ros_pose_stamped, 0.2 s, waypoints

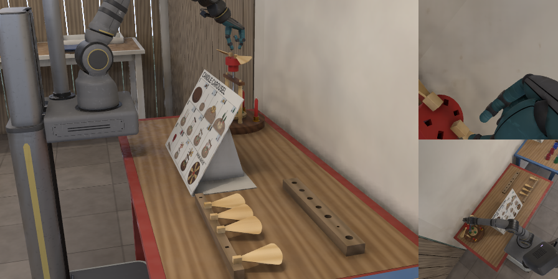R 578 177 314, 3 -4 -100, 99 16 2, 9, tips 12 24 104, 13 55 105, 5 36 62. Base. Camera 54 -1557 594, 22 92 -34, 97 -24 -2
pose: {position: {x: 0.5784, y: 0.1768, z: 0.3141}, orientation: {x: 0.649, y: 0.760, z: -0.004, w: 0.023}}
gripper: {position: 0.0091}
thumb: {thumb_x: 0.0124, thumb_y: 0.0239, thumb_z: 0.1041}
index: {index_x: 0.0134, index_y: 0.0548, index_z: 0.1054}
middle: {middle_x: 0.0049, middle_y: 0.0364, middle_z: 0.0619}
base: {forward: 0.0000, left: 0.0000, turn_left: 0.000}

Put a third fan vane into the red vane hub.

pose: {position: {x: 0.5612, y: 0.1393, z: 0.3217}, orientation: {x: 0.685, y: 0.728, z: -0.005, w: 0.023}}
gripper: {position: 0.0090}
thumb: {thumb_x: 0.0126, thumb_y: 0.0240, thumb_z: 0.1041}
index: {index_x: 0.0133, index_y: 0.0547, index_z: 0.1053}
middle: {middle_x: 0.0048, middle_y: 0.0366, middle_z: 0.0619}
